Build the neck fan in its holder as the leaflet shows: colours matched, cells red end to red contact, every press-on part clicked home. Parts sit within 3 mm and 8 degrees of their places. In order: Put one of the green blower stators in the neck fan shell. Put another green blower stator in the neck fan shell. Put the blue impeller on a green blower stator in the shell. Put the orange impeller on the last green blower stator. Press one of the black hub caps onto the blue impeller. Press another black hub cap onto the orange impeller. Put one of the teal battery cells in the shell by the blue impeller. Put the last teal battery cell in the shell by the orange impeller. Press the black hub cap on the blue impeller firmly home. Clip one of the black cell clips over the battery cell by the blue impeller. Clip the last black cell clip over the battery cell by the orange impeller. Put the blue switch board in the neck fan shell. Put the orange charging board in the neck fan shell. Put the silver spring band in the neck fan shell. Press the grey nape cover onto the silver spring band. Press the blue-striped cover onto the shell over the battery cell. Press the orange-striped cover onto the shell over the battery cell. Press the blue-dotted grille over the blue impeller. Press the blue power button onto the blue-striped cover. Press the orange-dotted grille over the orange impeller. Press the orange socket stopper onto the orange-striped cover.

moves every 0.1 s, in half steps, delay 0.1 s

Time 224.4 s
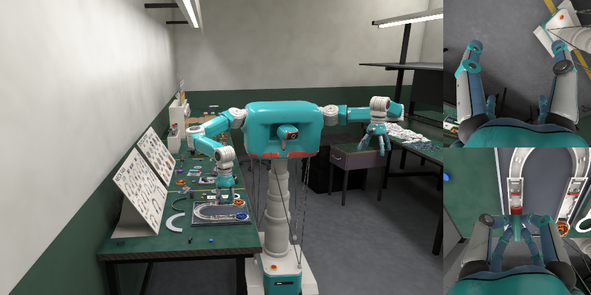C517 R502651550500600500567500574023t500482622i517500623m500518623r482500623e467593614 L680607594501600501400501496126t500573623i573500623m500427623r427500623e725574645

R502540496500504502500i488501494m499488494r514501493
R502534500i489501495m499488495r513501494
R500522502i489501495m499488495r513501494
R500512502i489501495m498488495r513501494
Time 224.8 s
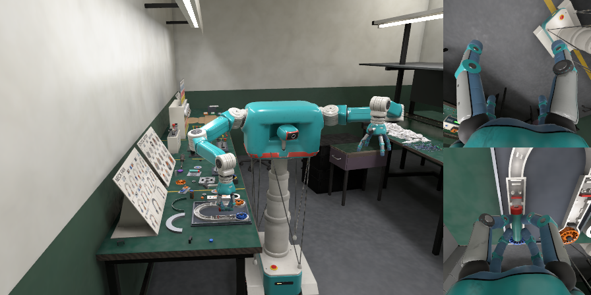C517 R503660549499600500568501573023t500482622i517500623m500518623r482500623e469597613 L680607594501600501400501496126t500573623i573500623m500427623r427500623e725574645

R500506500i489501494m498488494r514501493
Ri489501494m498488494r514501493
R500500502i489501494m498488494r514501493
Rt500506498i489501495m498488495r513501494
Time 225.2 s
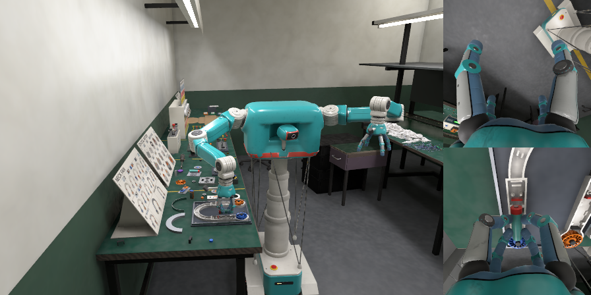C517 R503661549499600500568501573023t500481622i517500622m500518623r482500623e469598613 L680607594501600501400501496126t500573623i573500623m500427623r427500623e725574645

Ri489501495m498488495r513501494
Ri489501495m498488495r513501494
Ri489501494m498488494r514501493
Ri489501495m498488494r514501493
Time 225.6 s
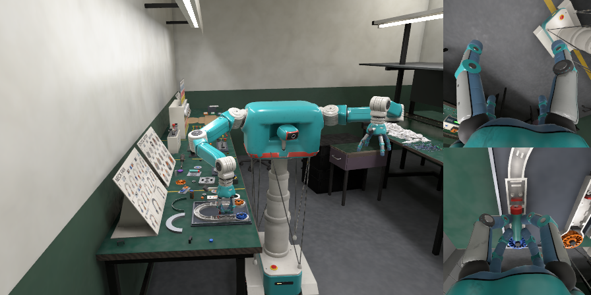C517 R503661549499600500568501573023t500481623i517500622m500518623r482500623e469598613 L680607594501600501400501496126t500573623i573500623m500427623r427500623e725574645

Ri489501495m498488494r513501494
R500498502500500502500i489501495m498488494r513501494
R500502502501500512500i489501495m498488494r513501494
R502506502500498518500i489501495m498488494r513501494
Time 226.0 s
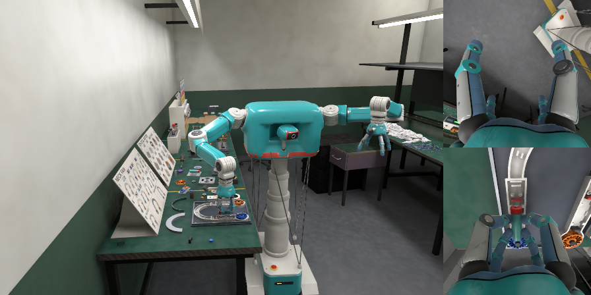C517 R502662549497600500568502573023t500481623i517500622m500518623r482500623e470598612 L680607594501600501400501496126t500573623i573500623m500427623r427500623e725574645

R504510502499498514500i489501495m498488494r513501494
R504512502499500508500i489501495m498488494r513501494
R502508502i489501495m498488494r513501494
R500500500500500502500i489501495m498488494r513501494
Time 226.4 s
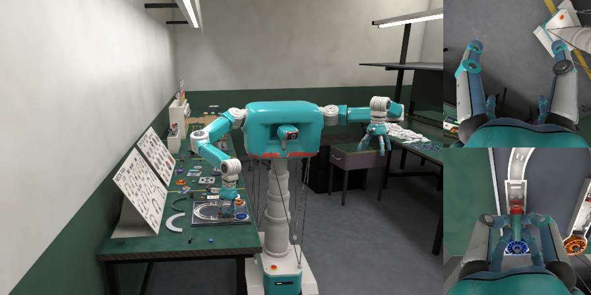C517 R503664549488599500567508574023t500481623i517500622m500518623r482500623e472598611 L680607594501600501400501496126t500573623i573500623m500427623r427500623e725574645

R504498502i489501495m498488494r513501494
R504498502500500498500i489501495m498488494r513501494
R500502502501500492500i489501495m498488494r513501494
R498506502501500486500i489501495m498488494r513501494
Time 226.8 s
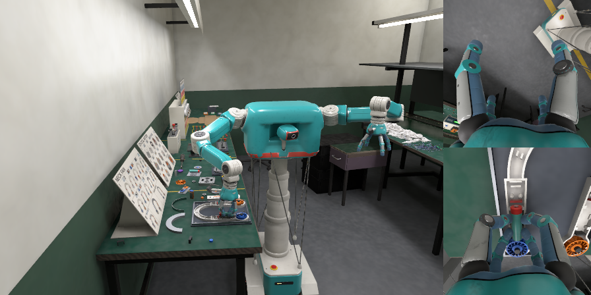C517 R503665549490599500567507574023t500481623i517500623m500518623r482500623e472599611 L680607594501600501400501496126t500573623i573500623m500427623r427500623e725574645

R498506500499500486500i489501495m498488494r513501494
R498506500499500488500i489501495m498488494r513501494
R498506502i489501495m498488494r513501494
R498504502i489501495m498488494r513501494
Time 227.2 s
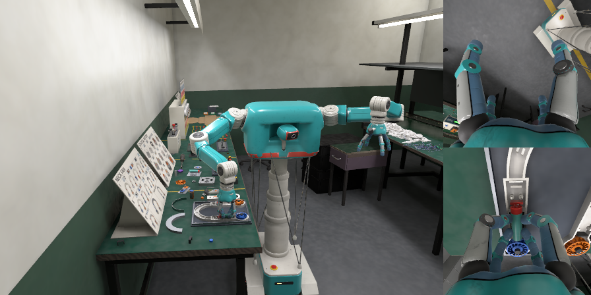C517 R503667549498600501568501574023t500481623i517500623m500518623r482500623e470600613 L680607594501600501400501496126t500573623i573500623m500427623r427500623e725574645

R498500502500500500500i489501495m498488494r513501494
Ri489501495m498488494r513501494
Ri489501495m498488494r513501494
Ri489501495m498488494r513501494
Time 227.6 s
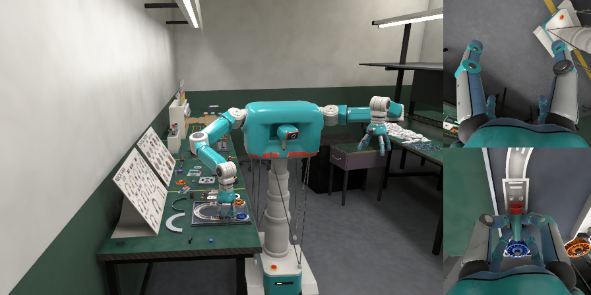C517 R503668549498600501568501574023t500481623i517500623m500518623r482500623e470601613 L680607594501600501400501496126t500573623i573500623m500427623r427500623e725574645

Rt500504498i493501497m499492496r509501496
Rt500501499i498500499m500498499r502500499
Rt500499500i501500500m500501500r499500500
Rt500498500i503500500m500502500r497500500
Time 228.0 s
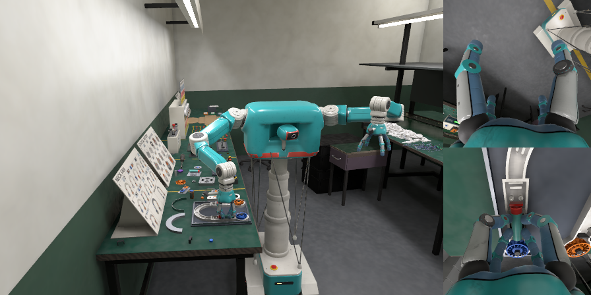C517 R503668549498600501568501574024t500481622i517500623m500518623r481500623e470601613 L680607594501600501400501496126t500573623i573500623m500427623r427500623e725574645

Rt500496500i504500500m500503500r496500500
Rt500496500i504500500m500504500r496500500
Rm500504500r496500500
Rt500499500m500504500r496500500
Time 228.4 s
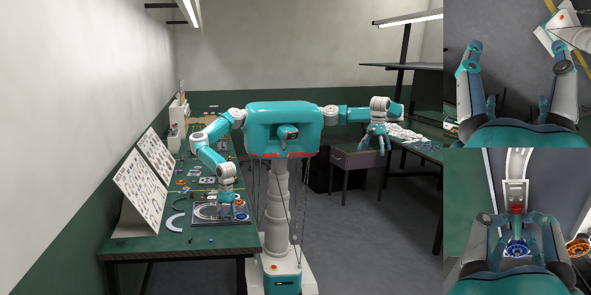C517 R502668549498600501568501574031t500477623i521500623m500521622r479500622e470601613 L680607594501600501400501496126t500573623i573500623m500427623r427500623e725574645

Rr497500501
Rm500503501r497500501
R500496500m500501501
R500494500
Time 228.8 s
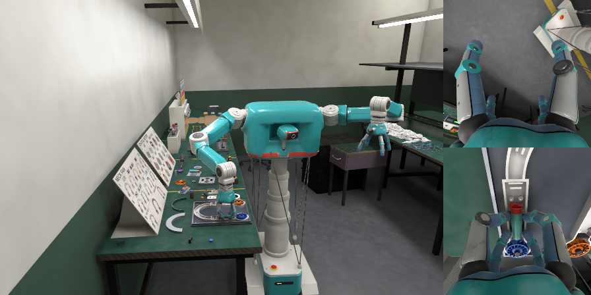C517 R503668549498600501568501574034t500476623i522500623m500524622r476500622e470600613 L680607594501600501400501496126t500573623i573500623m500427623r427500623e725574645

R500490502
R500480502i502500500r501500500
R500472502t500499500r501500500
R502466502i502500500
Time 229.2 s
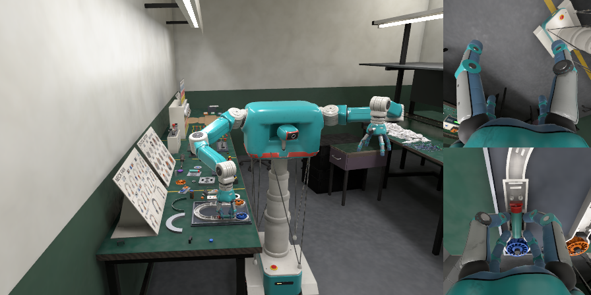C517 R503665549498600501568501574035t500476623i523500623m500524623r475500623e470599613 L680607594501600501400501496126t500573623i573500623m500427623r427500623e725574645

R500466502500500498500m500501500
R500470502
R500476502
R500484500i501500500r499500500
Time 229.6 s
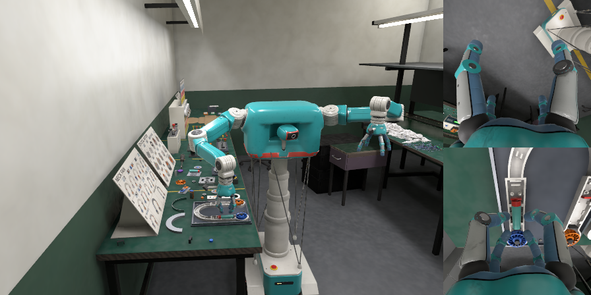C517 R503658549499600501568500574036t500475623i524500623m500525623r476500623e469596613 L680607594501600501400501496126t500573623i573500623m500427623r427500623e725574645

R500490500
R500494502
hold
hold
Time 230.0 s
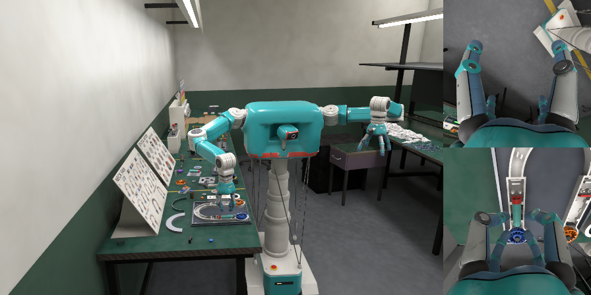C517 R503657549499600501568500574036t500475623i525500623m500525623r475500623e469596613 L680607594501600501400501496126t500573623i573500623m500427623r427500623e725574645

hold
hold
hold
hold
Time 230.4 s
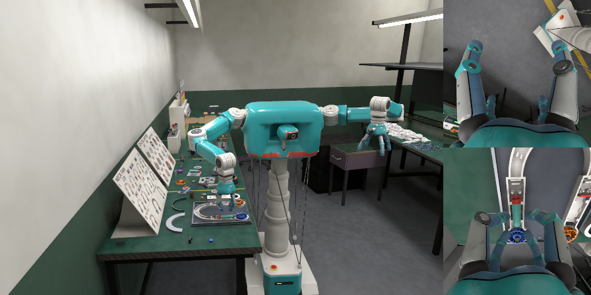C517 R503657549499600501568500574036t500475623i525500623m500525623r475500623e469596613 L680607594501600501400501496126t500573623i573500623m500427623r427500623e725574645

R500498500498500500500
hold
hold
R498474504t500498500i502500500m500502500r498500500
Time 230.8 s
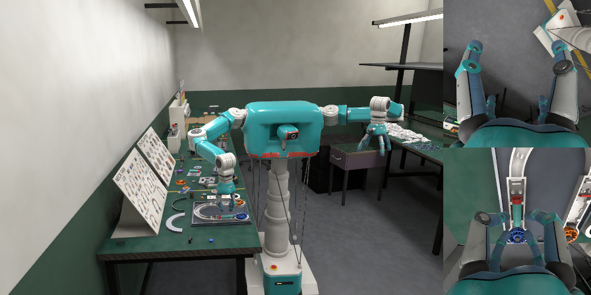C517 R503658549499600500568501574036t500475623i525500623m500525623r475500623e469596613 L680607594501600501400501496126t500573623i573500623m500427623r427500623e725574645

R495454508500496500500
R486458521500474500500
R474476536500448500500
R466490545502436500500
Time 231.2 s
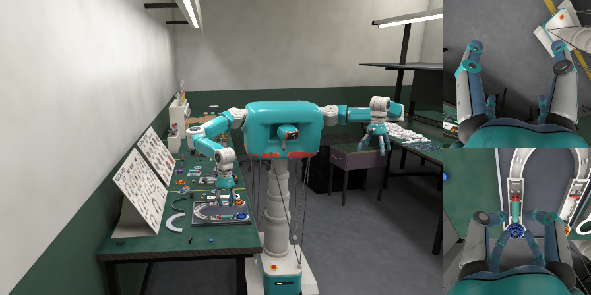C517 R501651552499600500558501582040t500474623i527500623m500527623r473500623e464592616 L680607594501600501400501496126t500573623i573500623m500427623r427500623e725574645

R463496549502432500500
R463498549500430498500
R463498549500430498500
R463496549500432500500
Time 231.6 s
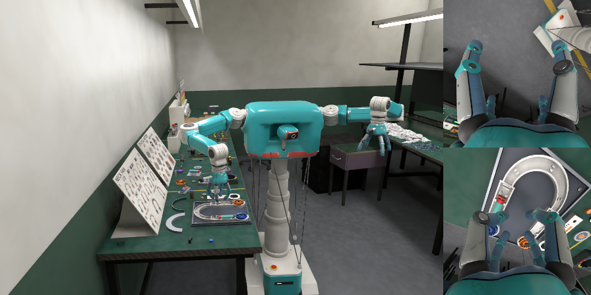C517 R492650563500600500504500600040t500473623i527500623m500527623r473500623e455589626 L680607594501600501400501496126t500573623i573500623m500427623r427500623e725574645

R463496549500430500500
R465498549502430500500
R463498551502430500500
R463498549500432500500
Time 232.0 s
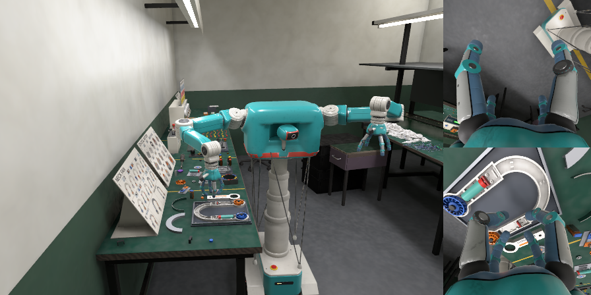C517 R485650572499600500459500591040t500473623i527500623m500527623r473500623e448585636 L680607594501600501400501496126t500573623i573500623m500427623r427500623e725574645

R463498549500432498500
R465498549500430498500
R465498547500432500500
R463498547500432500500
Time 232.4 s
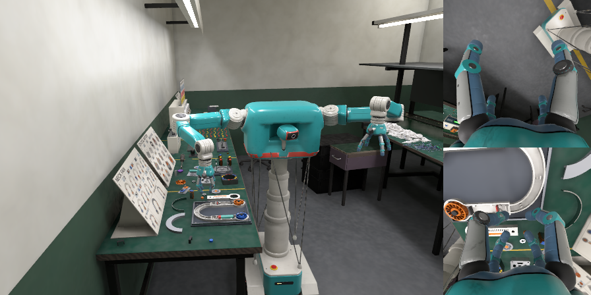C517 R477650582500600500420500560040t500473623i527500623m500527623r473500623e443579646 L680607594501600501400501496126t500573623i573500623m500427623r427500623e725574645

R463496549502430500500
R465496549500430500500
R463498549500430498500
R463498547500432498500
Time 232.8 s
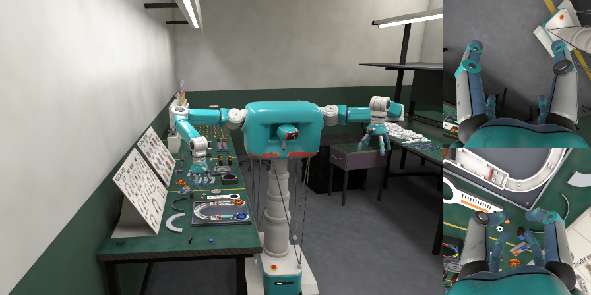C517 R469650592500600500401500512040t500473623i527500623m500527623r473500623e440571657 L680607594501600501400501496126t500573623i573500623m500427623r427500623e725574645

R463498547500430500500
R465498549500430500500
R465498547500432500500
R470498537500446500500
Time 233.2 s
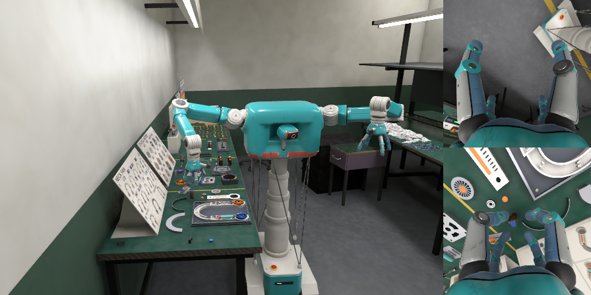C517 R461650603500600500408500462040t500473623i527500623m500527623r473500623e441562666 L680607594501600501400501496126t500573623i573500623m500427623r427500623e725574645

R479498528500460500500
R488498517500476500500
R493498509500488500500
R498498504
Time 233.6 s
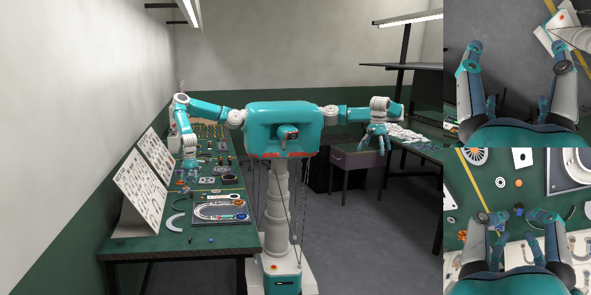C517 R457650608500600500421500439040t500473623i527500623m500527623r473500623e442558669 L680607594501600501400501496126t500573623i573500623m500427623r427500623e725574645

hold
hold
B498500500
B490500500
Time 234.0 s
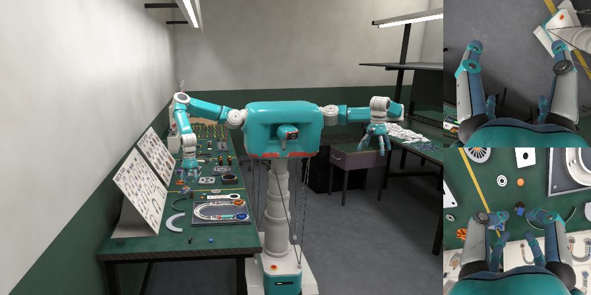C517 R457650608500600500421500439040t500473623i527500623m500527623r473500623e442558669 L680607594501600501400501496126t500573623i573500623m500427623r427500623e725574646

B480500500
R499496506500500500500 B470500500
R499496506 B460500500
B450500500
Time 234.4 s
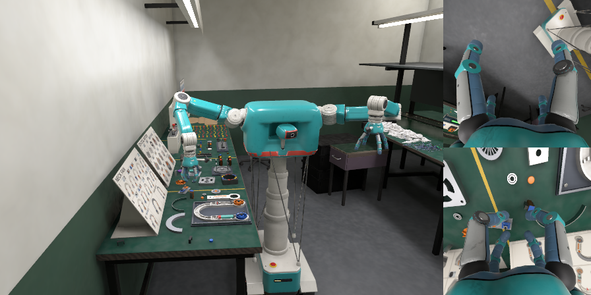C517 R457650618500600500421500439040t500473623i527500623m500527623r473500623e441559681 L679607604501600501400501495126t500573623i573500623m500427623r427500623e725574658

B443500500
B438500500
B435500500
B433500500
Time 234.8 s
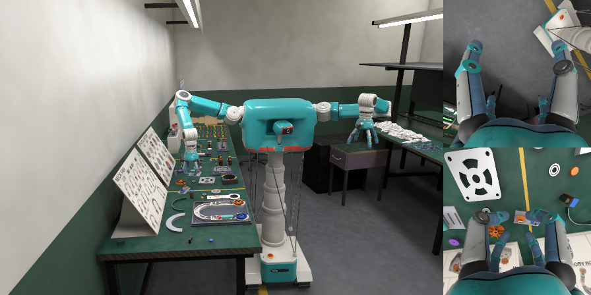C517 R456650643500600500421500439040t500473623i527500623m500527623r473500623e440559708 L678607629501600501400501495126t500573623i573500623m500427623r427500623e723574684

B433500500
B434500500
B439500501
B445500501
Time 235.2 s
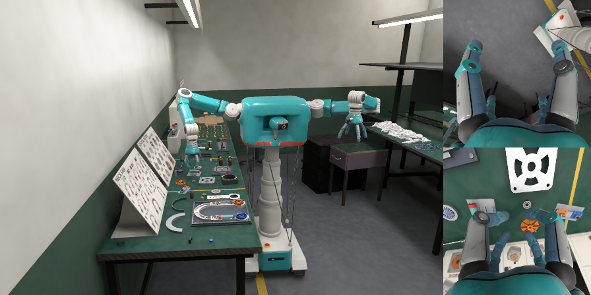C517 R454650672500600500421500439040t500473623i527500623m500527623r473500623e439559735 L677607658501600501400501495126t500573623i573500623m500427623r427500623e722574712

B453500501
B461500501
R500498498 B471500501
B482500501
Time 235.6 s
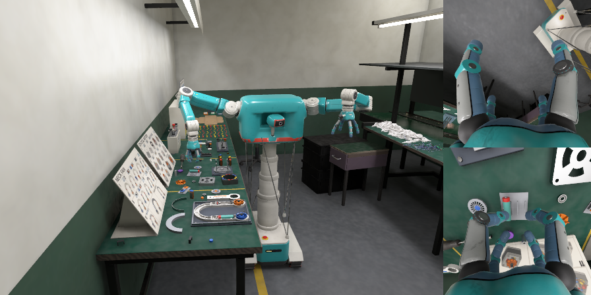C517 R453650692500600500421500439040t500473623i527500623m500527623r473500623e438559752 L676607678501600500400501495126t500573623i573500623m500427623r427500623e722574729

hold
hold
hold
hold
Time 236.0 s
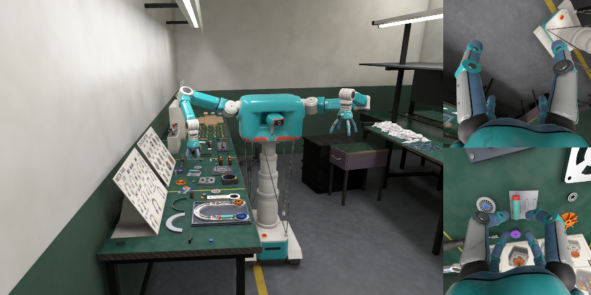C517 R453650693500600500421500439040t500473623i527500623m500527623r473500623e438559754 L676607679501600501400501495126t500573623i573500623m500427623r427500623e721574731

R500500504 B500500500
R498518502500498500500
R496536504
R496536504500498500500
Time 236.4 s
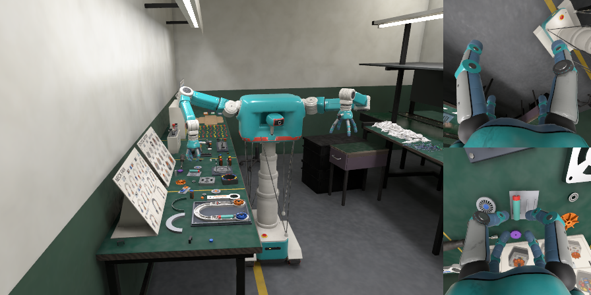C517 R453654694500600500422500438040t500473623i527500623m500527623r473500623e437561753 L676607680501600501400501495126t500573623i573500623m500427623r427500623e721574731

R498526502
R502514500
R500508502
hold
